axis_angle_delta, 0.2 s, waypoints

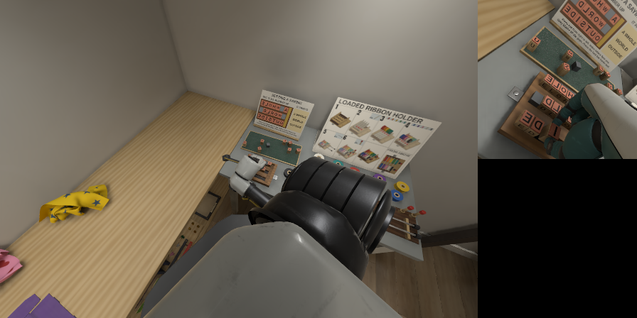R 285 -381 53, -1 0 -100, 35 -94 0, 7, tips 15 31 124, 15 61 125, 7 45 62, -10 42 56, -22 42 51. Base. Head -44 55. Camera 41 -54 737, 41 -40 -82, -70 -71 0

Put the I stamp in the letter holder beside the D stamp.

position: 0.1 0.0 -0.3; rotation: -0.26 -0.36 -0.90 1.1; gripper: 0.0; thumb: 0.2 1.6 -0.5; index: 0.3 -1.5 -0.5; middle: 0.0 0.0 0.0; ring: 0.0 0.0 0.0; little: 0.0 0.0 0.0
base: 0.0 0.0 0.0
head: 0.2 0.0
